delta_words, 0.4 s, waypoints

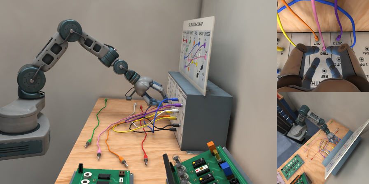R 138 335 1257, 82 58 0, 41 -58 70, 36, tips 0 -28 158, 28 0 158, 0 27 157, -27 0 158. Base. Camera 447, 1 23 97, 100 -6 0

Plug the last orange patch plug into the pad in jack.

R left 113 up 34 near 85 cw 11 tipleft 3 close 3t500502499i499500500m500500501r500500500 B500500500
